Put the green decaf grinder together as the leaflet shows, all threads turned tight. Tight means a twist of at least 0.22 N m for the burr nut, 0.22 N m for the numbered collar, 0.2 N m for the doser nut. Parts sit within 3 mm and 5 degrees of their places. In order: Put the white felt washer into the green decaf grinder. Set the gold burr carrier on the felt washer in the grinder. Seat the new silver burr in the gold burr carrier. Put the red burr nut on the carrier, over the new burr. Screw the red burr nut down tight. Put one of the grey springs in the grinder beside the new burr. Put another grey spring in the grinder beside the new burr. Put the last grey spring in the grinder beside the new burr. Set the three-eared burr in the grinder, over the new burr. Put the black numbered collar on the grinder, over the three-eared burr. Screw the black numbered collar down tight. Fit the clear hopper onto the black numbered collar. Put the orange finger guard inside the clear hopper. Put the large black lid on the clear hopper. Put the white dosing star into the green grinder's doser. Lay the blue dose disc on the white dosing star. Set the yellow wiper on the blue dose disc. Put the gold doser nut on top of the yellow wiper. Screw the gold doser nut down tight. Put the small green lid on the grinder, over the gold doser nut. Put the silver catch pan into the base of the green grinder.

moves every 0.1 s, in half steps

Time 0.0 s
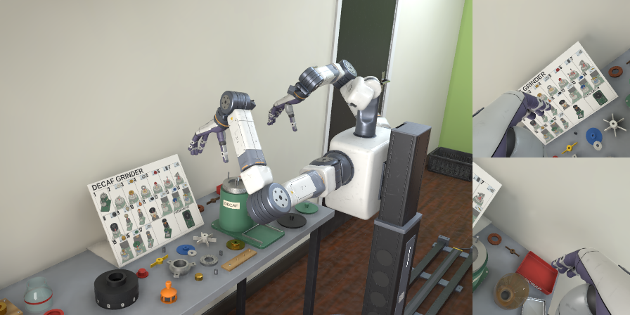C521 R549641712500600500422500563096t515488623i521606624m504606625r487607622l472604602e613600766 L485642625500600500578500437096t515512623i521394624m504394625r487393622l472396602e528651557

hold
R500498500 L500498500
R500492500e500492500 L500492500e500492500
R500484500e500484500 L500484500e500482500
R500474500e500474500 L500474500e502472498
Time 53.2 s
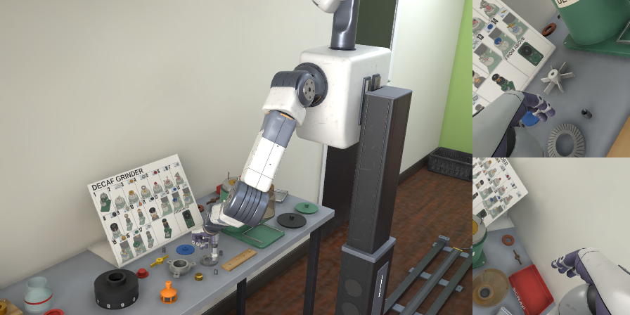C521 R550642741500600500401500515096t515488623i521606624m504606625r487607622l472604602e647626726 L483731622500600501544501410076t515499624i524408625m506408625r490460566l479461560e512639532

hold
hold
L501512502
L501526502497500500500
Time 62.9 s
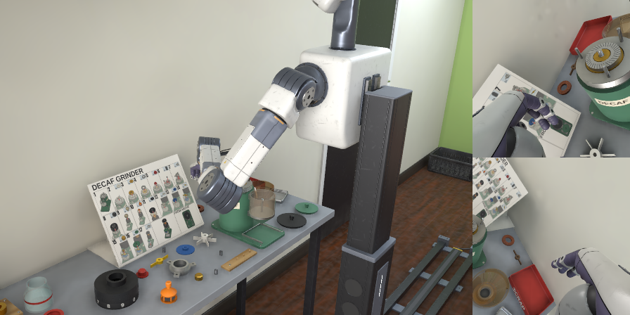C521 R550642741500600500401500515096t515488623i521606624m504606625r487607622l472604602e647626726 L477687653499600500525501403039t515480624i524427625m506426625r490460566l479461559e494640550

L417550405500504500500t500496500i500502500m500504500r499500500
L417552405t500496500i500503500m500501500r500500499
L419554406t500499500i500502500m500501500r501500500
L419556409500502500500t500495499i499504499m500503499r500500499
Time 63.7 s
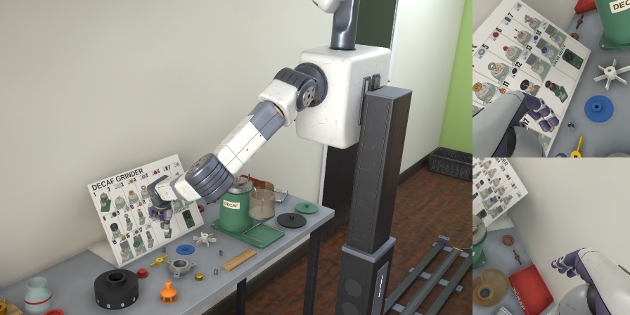C521 R550642741500600500401500515096t515488623i521606624m504606625r487607622l472604602e647626726 L445709616500600500522500402037t515479624i524427625m506426625r490460566l479461559e489623533

L424570415
L428572419498502501500
L439574431
L455566447
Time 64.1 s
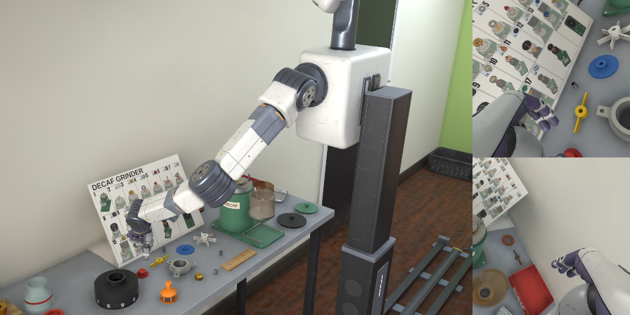C521 R550642741500600500401500515096t515488623i521606624m504606625r487607622l472604602e647626726 L432723601500600500521500402038t515479624i524427625m506426625r490460566l479461559e490629538

L474554467500502500500
L487534484
L495516494
hold
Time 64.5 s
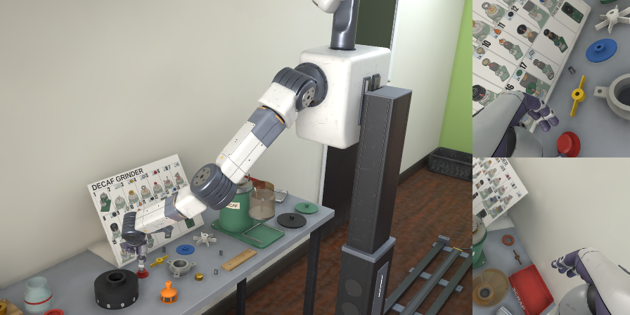C521 R550642741500600500401500515096t515488623i521606624m504606625r487607622l472604602e647626726 L429729598500600500520500402038t515479624i524427625m506426625r490460566l479461559e491634545

hold
hold
L500514500
L503528500498502501500t500495500i500505500m500504500
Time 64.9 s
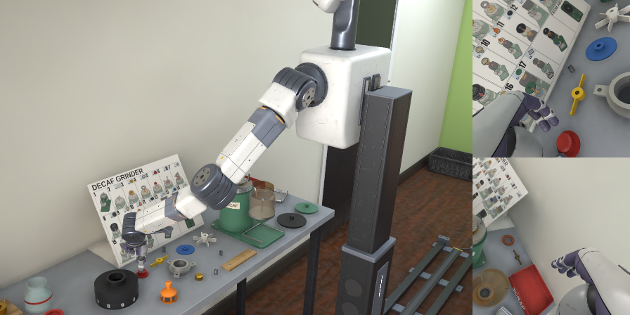C521 R550642741500600500401500515096t515488623i521606624m504606625r487607622l472604602e647626726 L429731598500600500520500402037t515479624i524427625m506426625r490460566l479461559e491634546

L503534500
L502528499i500505500m500504500
L500518500t500496500i500505500m500504500
Li500505500m500504500
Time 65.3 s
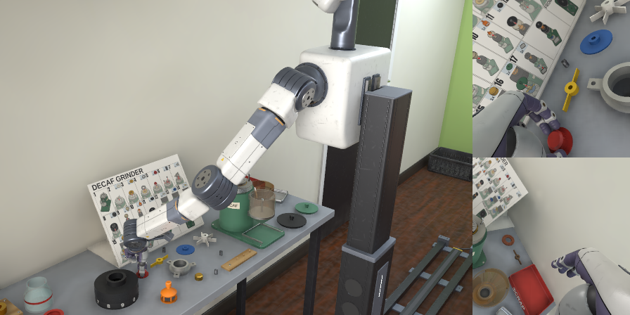C521 R550642741500600500401500515096t515488623i521606624m504606625r487607622l472604602e647626726 L430735598500600499519499402027t515474624i524433625m506431625r490460566l479461559e491637551

Lt500497500i500505500m500504500
Lt500496500i500505500m500504500
Lt500501500i500500499m500504500
Lt500499500i500502500m500499500
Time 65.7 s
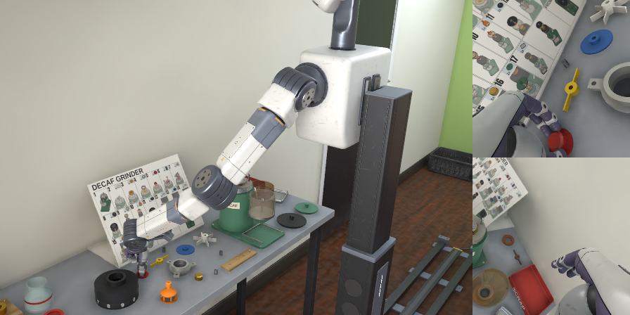C521 R550642741500600500401500515096t515488623i521606624m504606625r487607622l472604602e647626726 L429735598500600499519500402022t515473625i524436626m506435625r490460566l479461559e491637551

Lt501492498i499504499m500502499r500500499
Lt501485496i499508498m500504498r500500497l500500498
L500490500t501484496i499508498m500507498l501500497
L502478503500498500500i499509498r500500497
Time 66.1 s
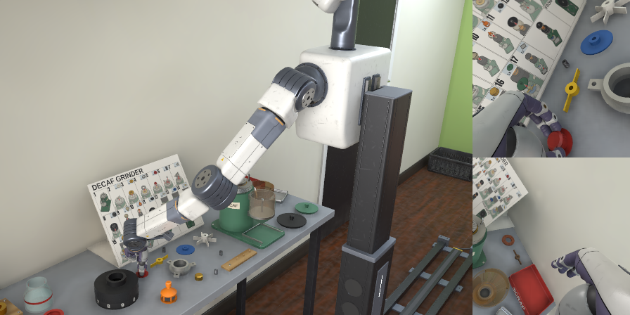C521 R550642741500600500401500515096t515488623i521606624m504606625r487607622l472604602e647626726 L429734598500600499519499402020t514471624i524437626m507435625r490460564l479461557e491637551

L513456516500494500500i498509497m499507497r500500497l501499497
L529440533500490500500t502486496r500500497
L547426552500484500500t503485496r500500497l500500498e494444425
L560424565502480499500r500500497l500500498e487442436
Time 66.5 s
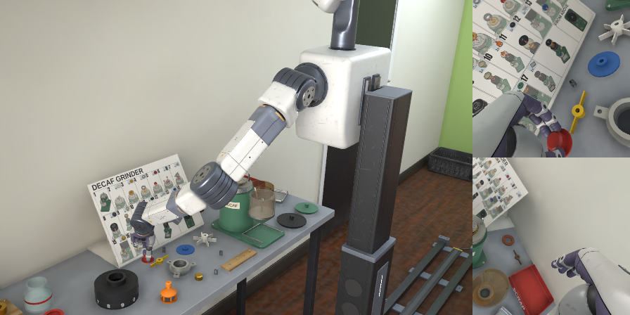C521 R550642741500600500401500515096t515488623i521606624m504606625r487607622l472604602e647626726 L434725604499600499525499403019t514471624i524437625m506436624r490460561l479461555e491631539

L565426571502478499500t503483495i499509497m500507498l500500498e497460454
L564432574503476497500r500499497l500499498e512486473
L563434575502474499500e526510484
L569432580502472499500l500499499e540536499
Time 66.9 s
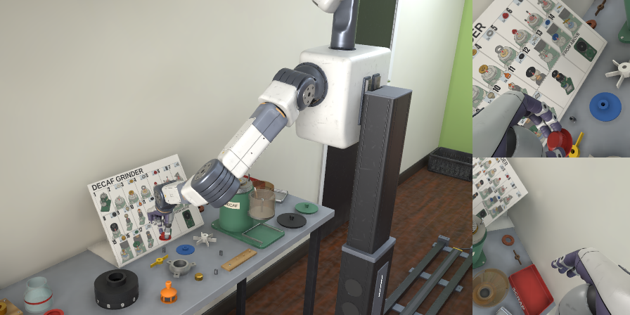C521 R550642741500600500401500515096t515488623i521606624m504606625r487607622l472604602e647626726 L448709620500600500542500409019t515471624i524437625m506436625r490459557l479460552e492626532

L574428586500468500500
L577426590500466500500r499499499l500499499
L574428589500464500500
L575430591500464500500
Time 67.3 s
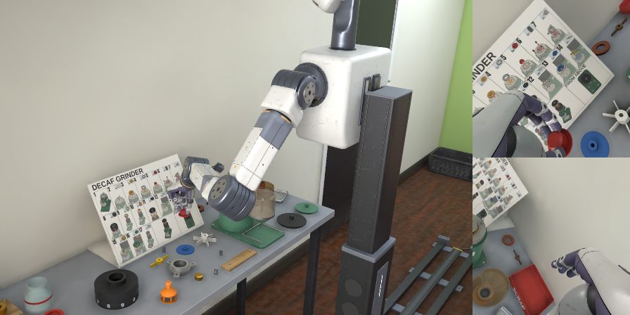C521 R550642741500600500401500515096t515488623i521606624m504606625r487607622l472604602e647626726 L463695637500600500561500421019t515471624i524437625m506436625r490459556l478459551e503638537

L578432594500462500500r500498499
L581434594498464501500
L583438595498464501500
L582442596498466501500
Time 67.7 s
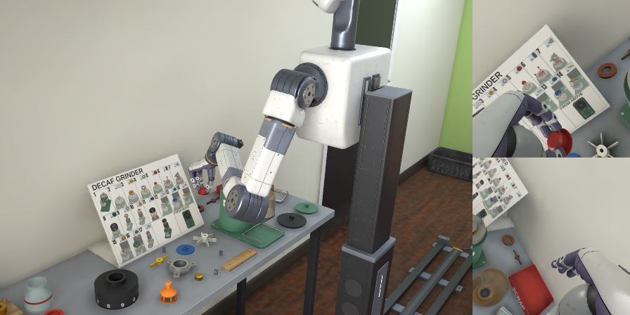C521 R550642741500600500401500515096t515488623i521606624m504606625r487607622l472604602e647626726 L479682655499600500579500438019t515471624i524437625m506436625r490457556l478459551e513652557

L584446599499468498500e544538639
L584450599499470498500e519518633
L586456598499472498500e517506633
L586470598498474501500e531500629
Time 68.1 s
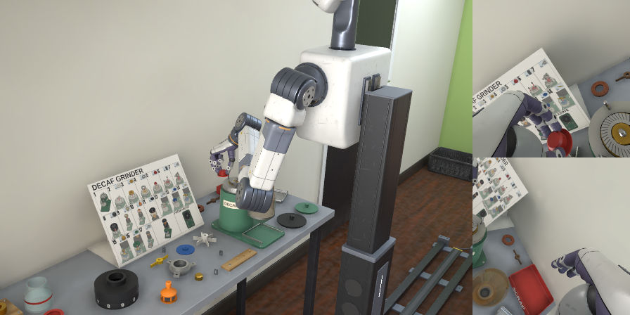C521 R550642741500600500401500515096t515488623i521606624m504606625r487607622l472604602e647626726 L495673674500600500590500456019t515471624i524437625m506436625r490457556l478459551e519657583

L581488591500476500500e548496615
L564516574500482500500e534492581
L543538550500488500500e509492544
L520548522500494500500e497496512
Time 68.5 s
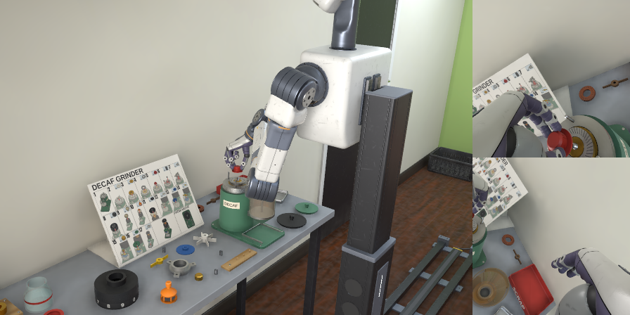C521 R550642741500600500401500515096t515488623i521606624m504606625r487607622l472604602e647626726 L507676687499600499594500466019t515471624i524437625m506436625r490457556l478459551e525656600

L505540506e499500498
L499524498502498499500e501502494
hold
hold
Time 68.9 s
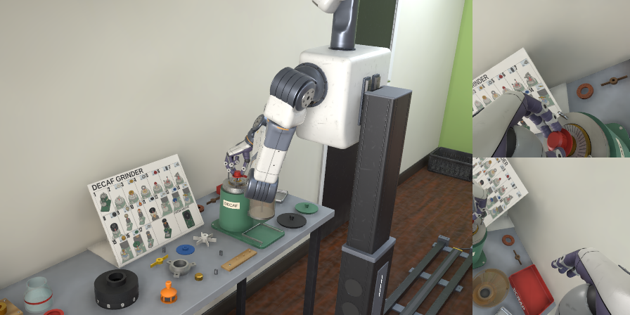C521 R550642741500600500401500515096t515488623i521606624m504606625r487607622l472604602e647626726 L507681688500600500595500468019t515471624i524437625m506436625r490457556l478459551e525656600

L501500502
hold
Li498510497
L500502500
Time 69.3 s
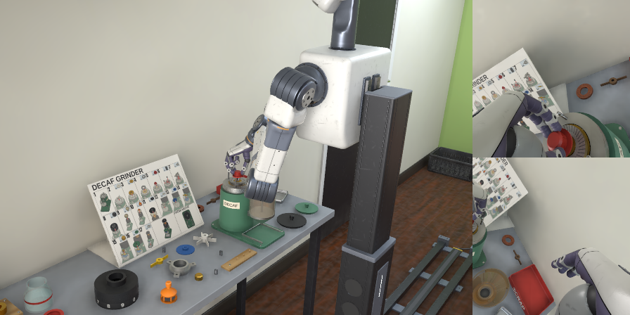C521 R550642741500600500401500515096t515488623i521606624m504606625r487607622l472604602e647626726 L507681688500600500595500467019t515471624i524438625m506436625r490457556l478459551e525656599

L501506502
L501510502
L500512500
L499512498
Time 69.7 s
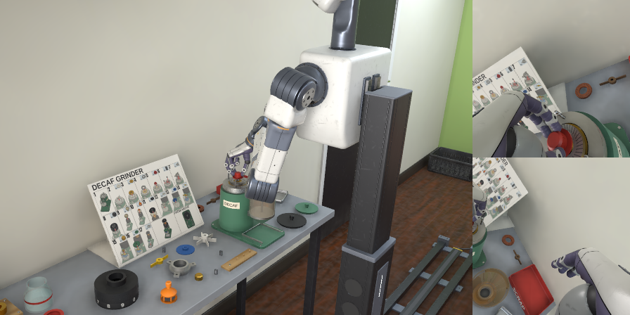C521 R550642741500600500401500515096t515488623i521606624m504606625r487607622l472604602e647626726 L507683688500600500595500467019t515471624i524437625m506436625r490457556l478459551e525657599

L499512498
L500512500
L500510500
L500506500
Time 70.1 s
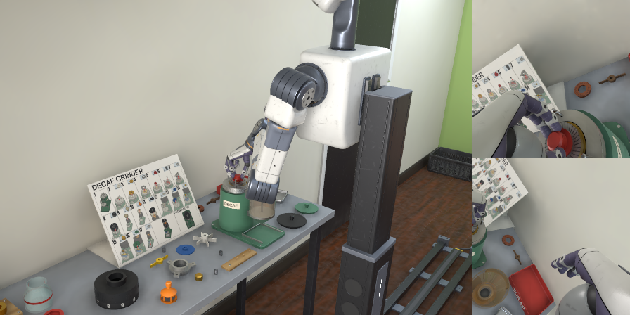C521 R550642741500600500401500515096t515488623i521606624m504606625r487607622l472604602e647626726 L507685688500600500595500467019t515471624i524438625m506436625r490457556l478459551e526657599

L500504500
L500504500
hold
L500504500
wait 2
L500504500499548498500
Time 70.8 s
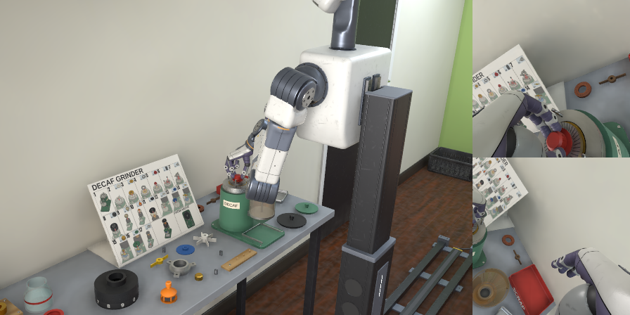C521 R550642741500600500401500515096t515488623i521606624m504606625r487607622l472604602e647626726 L507685688500600500595501467019t515471624i524438625m506437625r490457556l478459551e526657598

L500504500499596498500e413490433
L499502498500628500500
L499502498500632500500
L500502500499632498500
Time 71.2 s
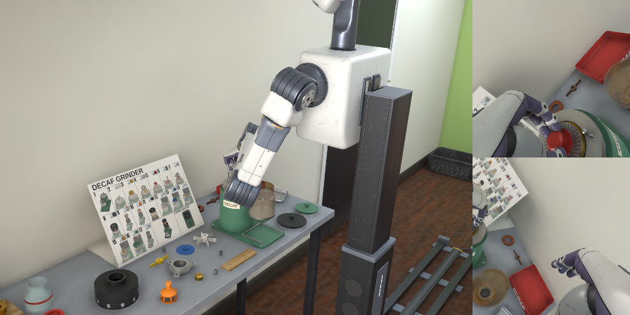C521 R550642741500600500401500515096t515488623i521606624m504606625r487607622l472604602e647626726 L507685688499600499559500419019t516471624i524438625m505437625r490457556l478459551e507653586

L501502502500630497500
L500502500500626497500
L498502501502622499500
L498500501500618497500
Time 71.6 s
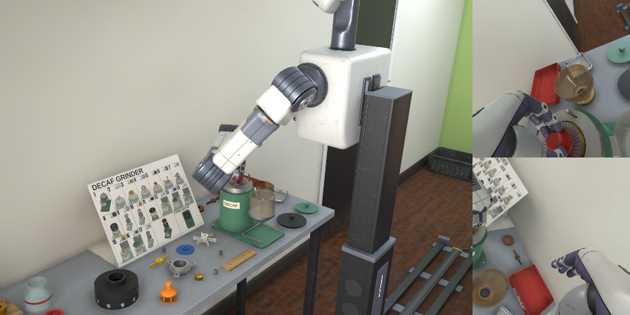C521 R550642741500600500401500515096t515488623i521606624m504606625r487607622l472604602e647626726 L507685688499600499478499402018t517471624i524439625m505437625r490457556l478459551e486639585

L498500501500618497500t499483495i498509497m501505498
L498500501500620497500
L500500503502626499500
L500500503502630499500
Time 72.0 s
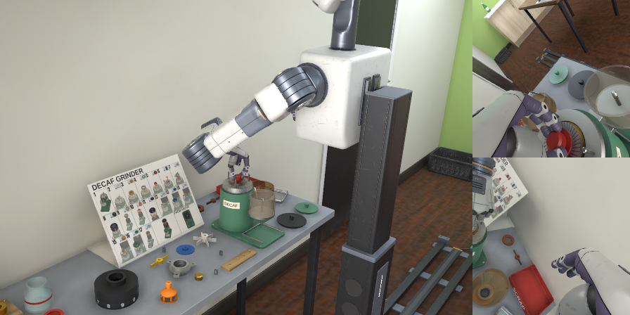C521 R550642741500600500401500515096t515488623i521606624m504606625r487607622l472604602e647626726 L507686687499600500410499456018t517471624i524439625m506437625r490457556l478459551e479630600

L501500504500632497500
L501500504500630497500t497483495
L501500504500630500500
L504500505500632500500e548450611
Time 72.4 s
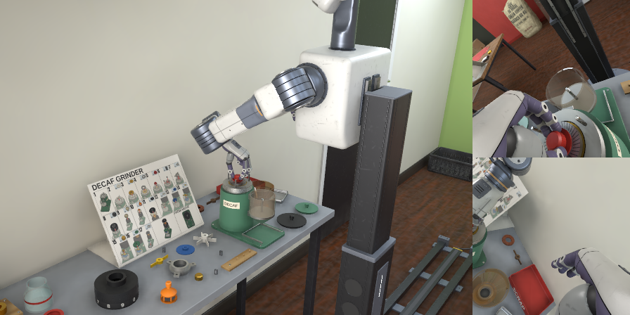C521 R550642741500600500401500515096t515488623i521606624m504606625r487607622l472604602e647626726 L507686687500600501408499540018t516471624i524438625m506436625r490457556l478459551e485622622

L504500505500632500500e546444599
L504500505500632500500
L505500503500632500500t497484495i498509497
L505500503498602501500t499493498i499504499m500503499
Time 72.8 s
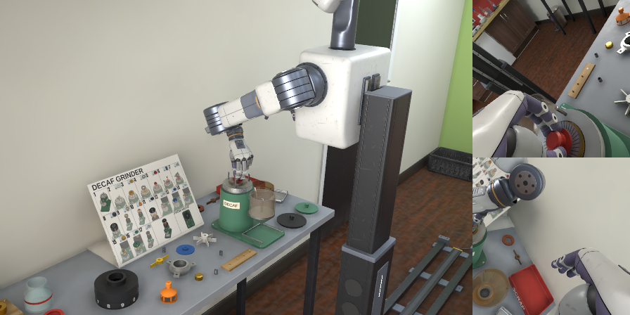C521 R550642741500600500401500515096t515488623i521606624m504606625r487607622l472604602e647626726 L506686687500600501471499596019t516471624i524438625m506436625r490457556l478459551e492613637

L505500503497556500500t500501500i500499500m500501500
Lt500503500i500498500m500498500
Lt499504500i500496500m500496500
Lt500504500m500495500
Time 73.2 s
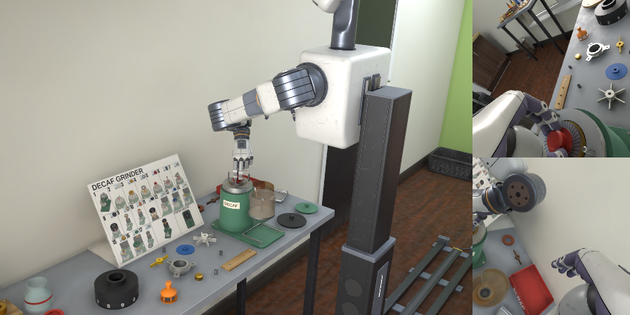C521 R550642741500600500401500515096t515488623i521606624m504606625r487607622l472604602e647626726 L507685688500600500495500600023t517473624i524435626m506435625r490457556l478459551e494612639

Li500498500m500497500
hold
hold
L500498500501470502500
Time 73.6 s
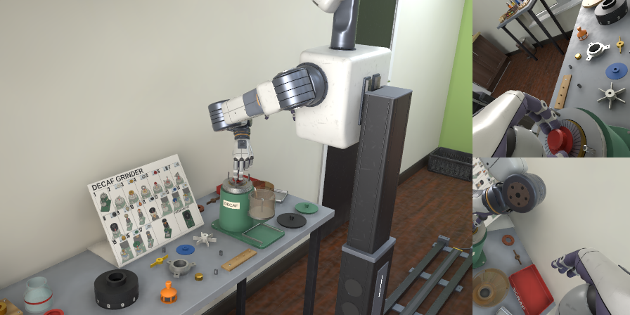C521 R550642741500600500401500515096t515488623i521606624m504606625r487607622l472604602e647626726 L507685688500600500494500600030t517477624i524433626m506431625r490457556l478459551e494612639

L500498500501424502500i500498500r500501501l500500501
L499498498500386500500t499500500r500502502e464512462
L499500498500372497500r500503503l501502503
L497498500500370500500m500499500r500501506l501502505e442520424
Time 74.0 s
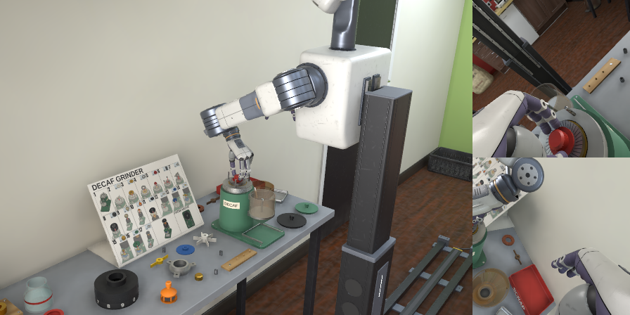C521 R550642741500600500401500515096t515488623i521606624m504606625r487607622l472604602e647626726 L507685688500600500429500570031t516477624i524431626m506431625r490460558l478460553e489615633

L499500498500370500500l500500504
L500500500500372500500t499500500r500500503l500500503
L500500500502370499500r500500502l500500502e451536378
L500498500502372499500r500500502
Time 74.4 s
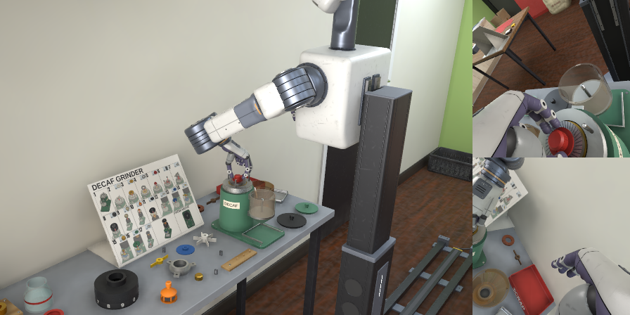C521 R550642741500600500401500515096t515488623i521606624m504606625r487607622l472604602e647626726 L507685688499600499400499491031t515477624i524431626m507431625r490460563l478460557e479622614

L499498498502374499500r500500502l500500502
L502500499502382499500r500500502
L502500499503390500500r500500502
L503500500501396502500
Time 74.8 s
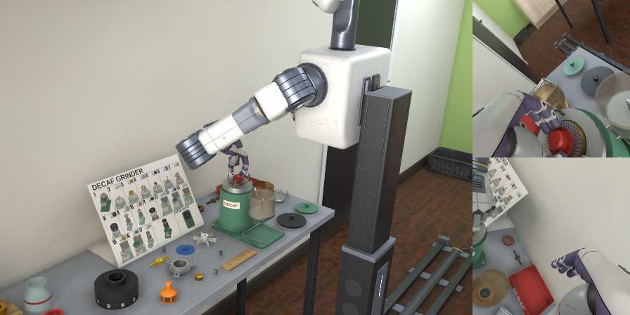C521 R550642741500600500401500515096t515488623i521606624m504606625r487607622l472604602e647626726 L507685688499600500435499424031t515477624i524431626m506430625r490460566l478460559e475626593

L503500500500400500500l501501501
L503500500500402500500
L503500500500398500500
L501500502501386502500
